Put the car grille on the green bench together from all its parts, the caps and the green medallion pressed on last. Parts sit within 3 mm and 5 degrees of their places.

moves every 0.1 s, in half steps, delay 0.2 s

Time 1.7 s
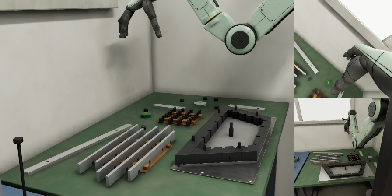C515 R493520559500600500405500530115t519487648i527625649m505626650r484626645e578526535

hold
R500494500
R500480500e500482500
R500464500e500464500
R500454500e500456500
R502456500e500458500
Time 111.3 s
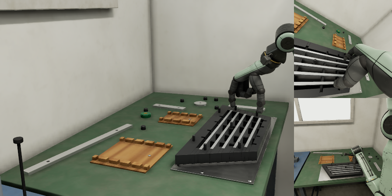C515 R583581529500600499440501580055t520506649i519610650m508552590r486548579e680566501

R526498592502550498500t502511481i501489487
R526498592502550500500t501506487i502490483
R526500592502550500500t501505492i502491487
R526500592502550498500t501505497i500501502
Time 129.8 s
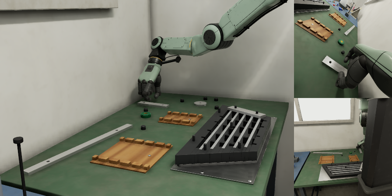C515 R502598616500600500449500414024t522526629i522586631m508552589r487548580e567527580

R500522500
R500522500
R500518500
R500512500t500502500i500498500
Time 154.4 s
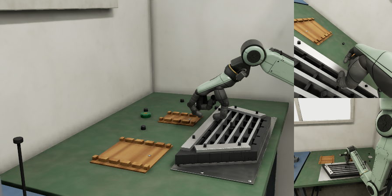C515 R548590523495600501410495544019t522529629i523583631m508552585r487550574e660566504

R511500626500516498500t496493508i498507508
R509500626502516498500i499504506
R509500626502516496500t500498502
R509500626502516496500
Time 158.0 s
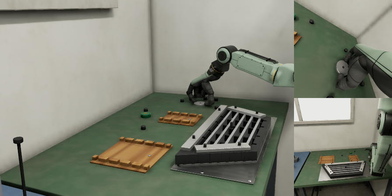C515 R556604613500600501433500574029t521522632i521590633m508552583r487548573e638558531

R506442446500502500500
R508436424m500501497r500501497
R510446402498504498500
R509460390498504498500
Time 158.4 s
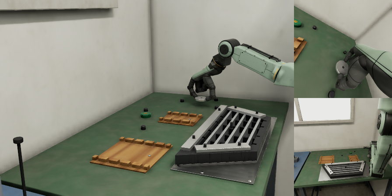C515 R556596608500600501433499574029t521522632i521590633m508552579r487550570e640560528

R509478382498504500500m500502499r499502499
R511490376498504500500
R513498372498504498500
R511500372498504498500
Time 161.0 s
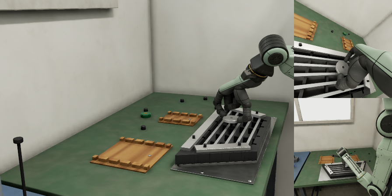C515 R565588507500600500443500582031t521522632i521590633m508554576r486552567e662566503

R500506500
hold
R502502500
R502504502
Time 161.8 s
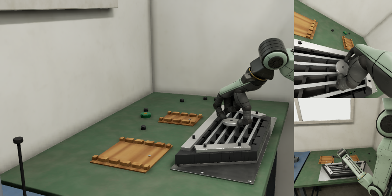C515 R566590507500600500443500582031t521522632i521590633m508554576r486552567e663566504

R500512500
R500512500
R500512500
R500510500
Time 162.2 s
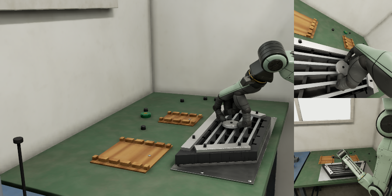C515 R565592507500600500443500582031t521522632i521590633m508554576r486552567e664566504

hold
hold
hold
Rt500504499i501496499
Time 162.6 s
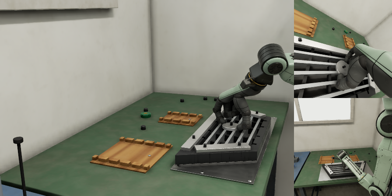C515 R565594507500600500443500582031t521522632i521590633m508554576r486552567e665566504

R500498500t499500500i500499500
Rt500499501i500500501
Rt499499502i499501502
R500498500t498499503i499501503
R500496500t498500503i499501503
R502494500t497497507i499503507
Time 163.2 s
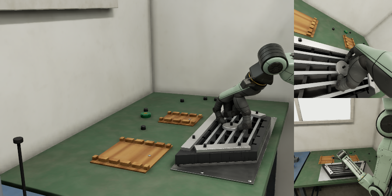C515 R565593507500600500443500582033t521520633i521591634m508554576r486552567e665566504

R502490500t500498505i499502505
R500488502t501498503m500499503r500499502
R500486508t502501496i500500496m500498514r501496512
R500484528500502500500t503506488i502497490m500498513
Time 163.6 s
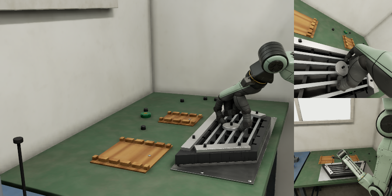C515 R566592507500600500443500582037t518518640i520594641m508554576r486552567e664566504

R502484554t502509489i502494490
R504488584500504500500t502511493i502491494r500500503
R507494606500506500500t501509498i502490498
R507496614i501494499
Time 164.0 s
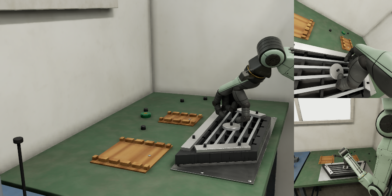C515 R566589513500600500444500583029t521523631i521590633m508552589r487548579e664566504

R507498614502504500500i500495500
R507500616502506500500t500501500i500497500
R507502618502506502500
R507500622502506502500t500501500
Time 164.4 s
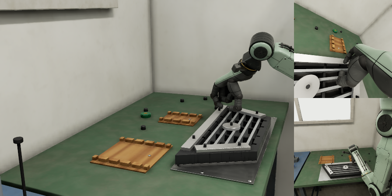C515 R567588537500600499446501584016t522532629i523581630m508552589r487548579e665566504

R507500624502506500500t500500499i500497499m500500499
R507510624502506500500t500499500i500500499m500500501
R505520622504506500500t500501500i500501500m500500501
R505530610504506500500i500501500m500500501
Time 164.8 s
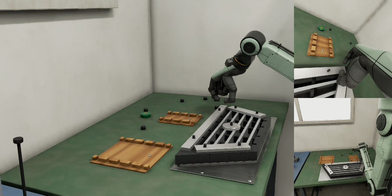C515 R569588560500600499450501586014t522533629i523579631m508552589r487548579e659566507

R504538596t500501500
R504534572502504500500
R502524546
R500514522
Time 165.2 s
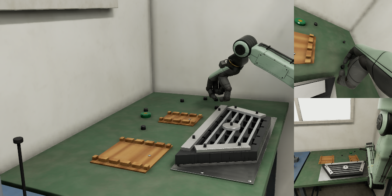C515 R571594588500600499453501588013t522534629i523579630m508552590r487548579e652565514

R498506508
hold
hold
hold
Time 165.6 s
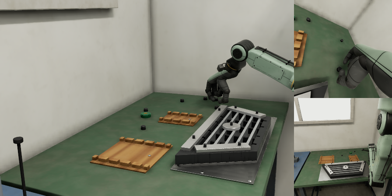C515 R571598595500600500454500589013t522534628i523579630m508552590r487548579e651564516

hold
hold
R500510498
R500520498
R500524498
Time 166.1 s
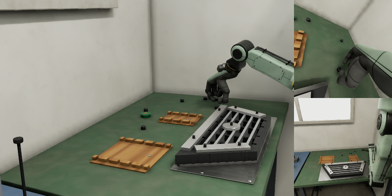C515 R571598595500600500454500589013t522534628i523579630m508552590r487548579e651564516

R500522500
R500518500
R502514500t500501500i500499500
R502508500t500505500i500496500
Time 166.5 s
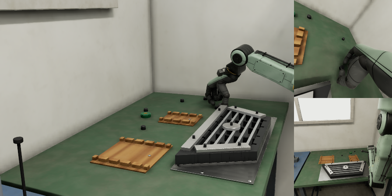C515 R571602595500600500454500589013t522534628i523579630m508552590r487548579e652564515

R500504500
Ri500495500
Ri500495500
Rt500501500
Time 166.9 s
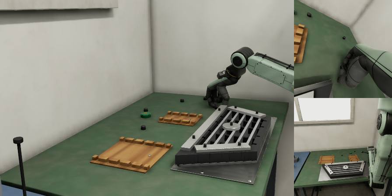C515 R571604595500600500454500589008t522537629i523576630m508552590r487548579e652564515

Rt500497500i500500501
Rt500500499i500498499m500500498r500500499
Rt501504497i501495497m500499496r500500497
Rt501509497i502491496r500500496
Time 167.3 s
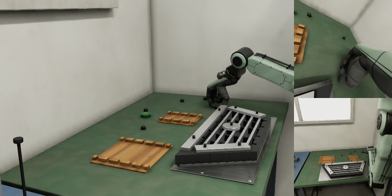C515 R571604595500600500454500589005t522538629i524573631m508552590r487548579e652565514

Rm500500496
Rm500500496r500500497
Rt501508498i501492497m500500496r500500497
Rt501508497m500500496r500500497
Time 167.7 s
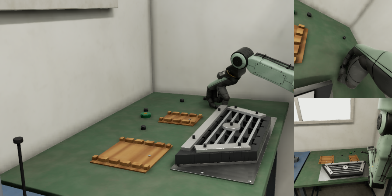C515 R571604595500600500454500589003t522539628i525571630m508551586r487548576e652565514

Rm500500496r500501497
Rm500500496r500501497
hold
Rm500501497r500501497
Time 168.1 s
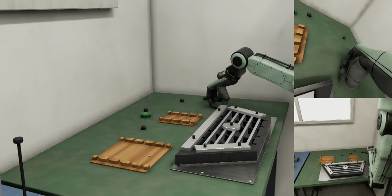C515 R571604595500600500454500589002t522539628i524571630m508552581r487549572e652565514

R500498500
R500494500
R500488498m500502499r500502498
R502474492
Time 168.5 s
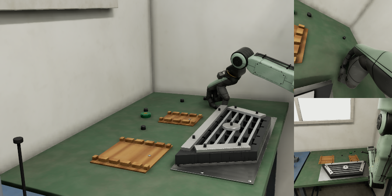C515 R571604595500600500454500589003t522539628i524571630m508553577r487550569e652565514

R504460484
R510448466
R516442448
R520448426
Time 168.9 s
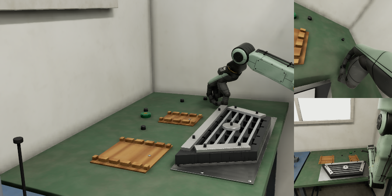C515 R571599593500600500454500589004t522539628i524571630m508554576r487552567e652565514

R524460410
R526478400
R527494398
R524504412498500500500
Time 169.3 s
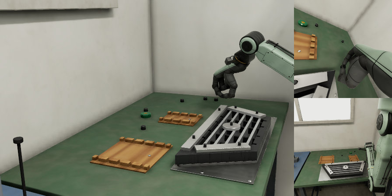C515 R575588578500600501454499589004t522539628i524571630m508554576r487552567e658566508

R518506432
R512508458
R506508480
R500504492
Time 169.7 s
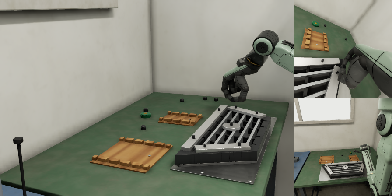C515 R580587558499600501455499589004t522539628i524571630m508554576r487552567e670566501

hold
R500500500
hold
hold
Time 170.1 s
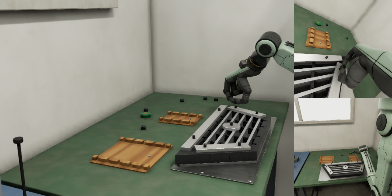C515 R581588556500600500454500589004t522539628i524571630m508554576r487552567e672565501

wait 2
R500504500
R500508500
R500510500
R500508500
R500508500
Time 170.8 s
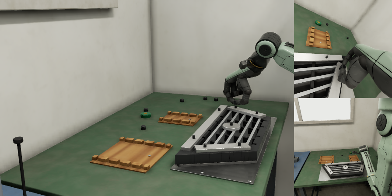C515 R581589556500600500454500589004t522539628i524571630m508554576r487552567e672565501

R500506500
R500506500
R500506500
R500504500
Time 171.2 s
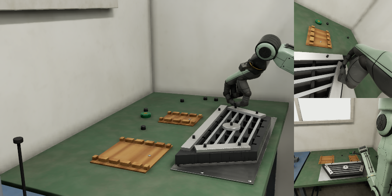C515 R581591556500600500454500589004t522539628i524571630m508554576r487552567e673565500

hold
hold
R500502500t501506498i501494497
R500504500t500502499i500498499
R500504500t500499500i500501500
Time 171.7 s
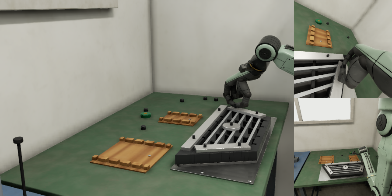C515 R581591556500600500454500589004t522539628i524571630m508554576r487552567e673565500

hold
Rt500499500i500501500
R500498500i500501500
R500488500t500497500i499503500
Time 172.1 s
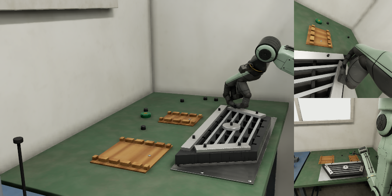C515 R581592556500600500454500589006t522538628i524572631m508554576r487552567e673565500

R500480502t500494501i499507500m500499504r500498504
R494478510t500495500m500498508r500497507
R486484518t501498500i500504500m500498509r500497509
R486498518t501501500m500499508r500498507
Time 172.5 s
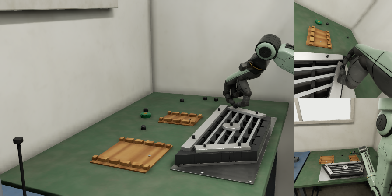C515 R581590556500600500454500589010t522535628i524575631m508554577r487552568e672565501

R492514512m500500506r500499506
R496520506
R500524502t500501501
R500528500m500500501
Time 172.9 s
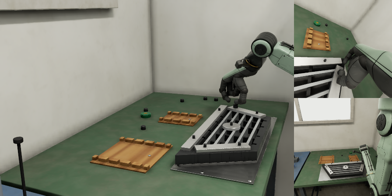C515 R578589559500600500454500589013t522534628i524579631m508552587r487548577e669566502

R500530502
R498528504t500499504
Rt500498505
Rt500498506
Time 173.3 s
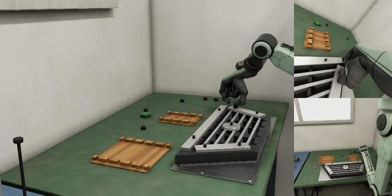C515 R579590559499600499454500589011t522536625i524579631m508552589r487548579e669566502

hold
Rt501497507
R500520504t501497506
R500514506t501497507
R498502514t501496506
R500494526
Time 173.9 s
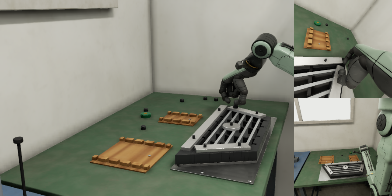C515 R579590559499600499454500589011t522535627i524579631m508552589r487548579e668566502

R498496552
R498498578t499500501
R497506602t499501498
R497516618t499502497
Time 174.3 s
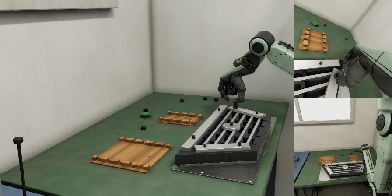C515 R578588565500600499454500589015t523531633i524579631m508552589r487548579e665566503

R497520624t500502496
R495520626
R495520626
R497520622
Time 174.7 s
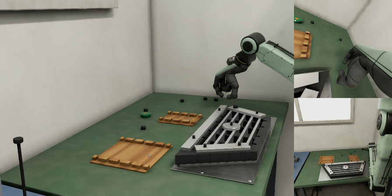C515 R578591590500600499454501589013t522533630i524579631m508552589r487548579e655565512

R497518612
R496516600
R496512574
R498506544
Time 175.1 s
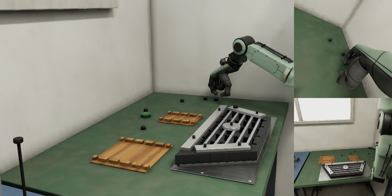C515 R577596616500600499454501589013t522534629i524579631m508552589r487548579e646561527

R498502520
hold
hold
hold
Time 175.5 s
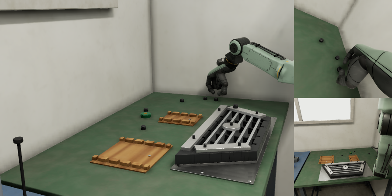C515 R577597628500600499454500589013t522534629i524579631m508552589r487548579e643559535

hold
hold
hold
R500510498
R500522498
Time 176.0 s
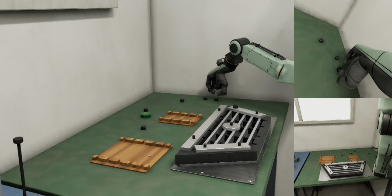C515 R577597628500600500454500589013t522534629i524579631m508552589r487548579e643559534

R500526498500500498500
R500524500
R500518500
R500512500t500501500i500498500
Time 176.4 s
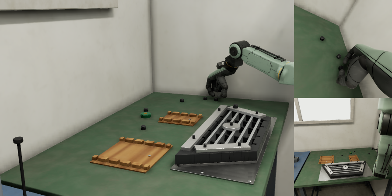C515 R577601628500600500454500589013t522534629i524579631m508552589r487548579e643559534

R500506500t500504500i500495500
R500504500
Rt500504500i501495500
Ri501495500
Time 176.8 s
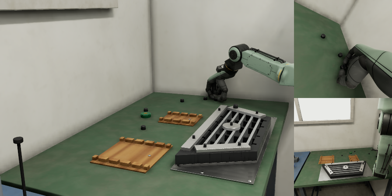C515 R577604628501600500454500589011t522535629i524577631m508552589r487548579e643559533

Ri501495500
Rt500498500i500499500
Rt500501498i500498498m500500499r500501499
Rt501505497i501495497m500500496r500500497
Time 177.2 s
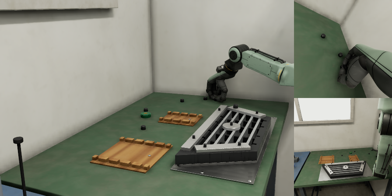C515 R577604628500600500454500589005t522538629i524572631m508552589r487548579e643559533

Rt501508496i501493496r500500496
R500496500m500500496
R500488498t501508498i501492497m500500496r500500497
R502474488500494500500m500500496r500500497
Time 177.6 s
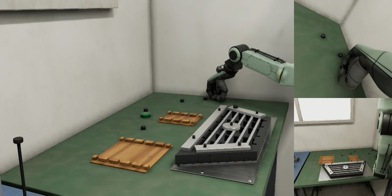C515 R577604628501600500454500589004t523538627i525570630m508552586r487548577e643559533

R506460474500486500500m500500496r500500497
R510450452500476500500m500500496r500501497
R514444432500468500500m500500496r500501497
R518448416498458500500
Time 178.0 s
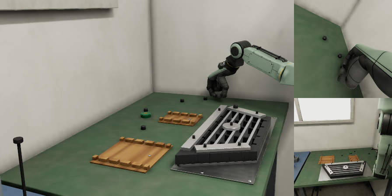C515 R577599625500600500450500587003t523539628i524570630m508552582r487548573e644560532

R520460402498452500500m500501497r500501497
R519476394498448500500
R519490392498446498500
R521498390496444498500m500501499r500502499
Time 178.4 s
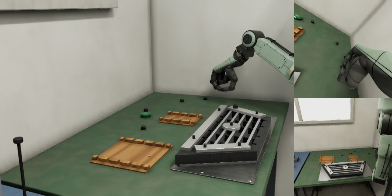C515 R581588607500600501427499568003t523539628i524570631m508553577r487549570e651563524

R521500390496444500500
R521502390496444500500
R521502388496444498500
R521502388498444498500
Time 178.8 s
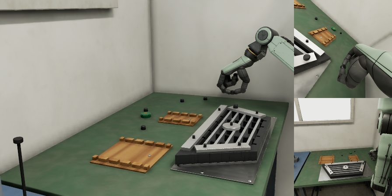C515 R585586583500600501406500533004t523539628i524570631m508554576r487551568e658565513

R519502390498446500500
R521502392496446500500
R521502394496448498500
R518506410496456498500
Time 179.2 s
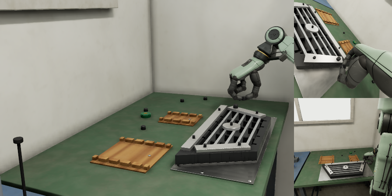C515 R589586559500600502400500492004t523539628i524570631m508554576r487552568e665566503

R512508430496464500500
R508508456496476500500
R504506478498488500500
R502504490
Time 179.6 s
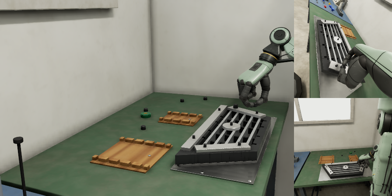C515 R593587539500600501409500459004t523539628i524570631m508554576r487552568e670565497

hold
hold
hold
hold
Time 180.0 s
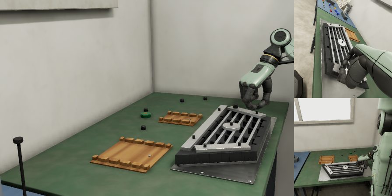C515 R594588536500600500411500454004t523539628i524570631m508554576r487552568e671565496

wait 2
R500504500
R500508500
R500510500
R500508500
R500506500
